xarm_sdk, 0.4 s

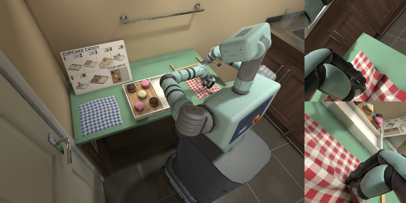R 462 -298 840, 2 6 -100, 33 94 7, 0, tips 10 37 102, 18 40 104, 3 46 105. L 312 -258 842, -2 -6 -100, 32 94 -6, 0, tips 12 -31 102, 18 -38 104, 4 -39 104. Base. Camera -117 566 1717, 50 -37 -78, -58 -81 2
right.set_servo_cartesian([461.8, -297.5, 839.8, 176.2, 0.0, 160.7])
right.set_gripper_position(0)
right.move_thumb(10.0, 37.4, 102.1)
right.move_index(17.8, 39.8, 104.0)
right.move_middle(3.5, 45.8, 104.6)
left.set_servo_cartesian([312.3, -257.8, 841.9, -176.3, 0.2, 161.1])
left.set_gripper_position(0)
left.move_thumb(12.2, -30.8, 102.4)
left.move_index(18.5, -38.5, 104.2)
left.move_middle(3.8, -38.8, 104.3)
base.move(0.0, 0.0, 0.0)

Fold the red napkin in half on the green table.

right.set_servo_cartesian([461.7, -297.5, 826.4, 178.5, -0.1, 158.8])
right.move_thumb(15.1, 52.3, 95.2)
right.move_index(16.8, 30.5, 99.5)
right.move_middle(3.7, 40.2, 102.3)
left.set_servo_cartesian([309.2, -267.4, 837.8, -178.8, 0.0, 159.2])
left.set_gripper_position(453)
left.move_thumb(12.1, -8.9, 104.3)
left.move_index(18.6, -69.6, 105.0)
left.move_middle(3.6, -66.5, 104.9)
